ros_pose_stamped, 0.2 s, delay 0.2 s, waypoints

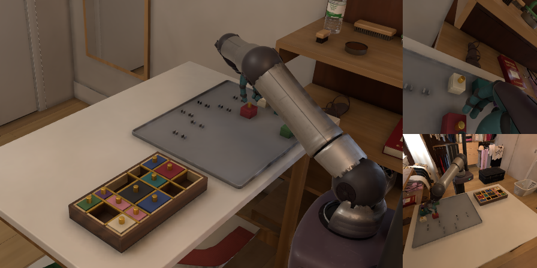R 525 -453 74, 0 0 -100, -51 -86 0, 27, tips 15 26 125, 24 67 125, 6 68 125, -10 40 66, -21 39 60. Base. Camera -55 990 880, 39 -75 -53, -87 -50 6
pose: {position: {x: 0.5249, y: -0.4533, z: 0.0736}, orientation: {x: -0.964, y: 0.267, z: -0.001, w: 0.002}}
gripper: {position: 0.0267}
thumb: {thumb_x: 0.0147, thumb_y: 0.0258, thumb_z: 0.1247}
index: {index_x: 0.0239, index_y: 0.0674, index_z: 0.1254}
middle: {middle_x: 0.0060, middle_y: 0.0677, middle_z: 0.1255}
ring: {ring_x: -0.0097, ring_y: 0.0403, ring_z: 0.0659}
little: {little_x: -0.0213, little_y: 0.0392, little_z: 0.0596}
base: {forward: 0.0000, left: 0.0000, turn_left: 0.000}

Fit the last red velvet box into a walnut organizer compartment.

pose: {position: {x: 0.5247, y: -0.4519, z: 0.0702}, orientation: {x: -0.964, y: 0.267, z: -0.001, w: 0.002}}
gripper: {position: 0.0242}
thumb: {thumb_x: 0.0147, thumb_y: 0.0288, thumb_z: 0.1247}
index: {index_x: 0.0239, index_y: 0.0648, index_z: 0.1254}
middle: {middle_x: 0.0060, middle_y: 0.0652, middle_z: 0.1255}
ring: {ring_x: -0.0097, ring_y: 0.0394, ring_z: 0.0653}
little: {little_x: -0.0212, little_y: 0.0393, little_z: 0.0588}
base: {forward: 0.0005, left: 0.0004, turn_left: 0.000}
